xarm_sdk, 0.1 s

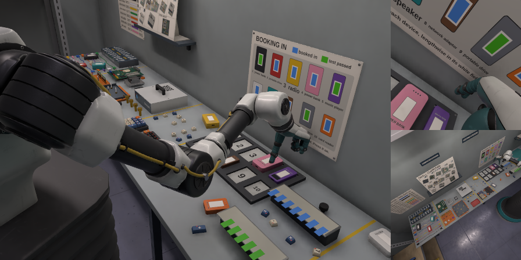R 641 -366 92, 0 0 -100, 88 -48 0, 96, tips 15 -12 123, 23 103 125, 6 106 125, -10 40 66, -21 39 59. Base. Camera -209 -528 634, 76 43 -49, 50 -86 1
arm.set_servo_cartesian([640.8, -365.8, 92.5, 179.9, -0.4, 61.3])
arm.set_gripper_position(850)
arm.move_thumb(15.4, -12.2, 123.0)
arm.move_index(23.2, 103.2, 125.2)
arm.move_middle(6.4, 105.7, 125.1)
arm.move_ring(-9.7, 40.2, 65.8)
arm.move_little(-21.1, 39.3, 59.5)
base.move(0.0, 0.0, 0.0)

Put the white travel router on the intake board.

arm.set_servo_cartesian([624.7, -390.5, 92.4, 179.9, -0.3, 61.3])
arm.set_gripper_position(688)
arm.move_thumb(14.9, 1.7, 124.3)
arm.move_index(23.2, 92.4, 125.1)
arm.move_middle(6.4, 92.7, 125.1)
arm.move_ring(-9.8, 40.4, 65.7)
arm.move_little(-21.7, 39.2, 58.9)
base.move(0.0, -0.2, 0.0)
